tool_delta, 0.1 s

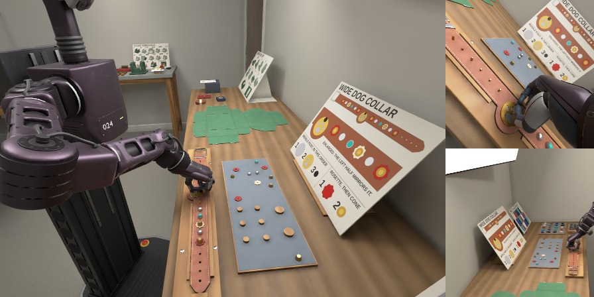R -77 433 538, 0 100 0, 97 0 25, 0, tips 15 29 91, 15 47 91, 5 36 58, -8 35 51, -18 34 47. Camera 1339, -2 48 88, 100 4 0

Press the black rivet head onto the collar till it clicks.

R500500501500500500500t501503499i500498499m500500501r500500500l500500500
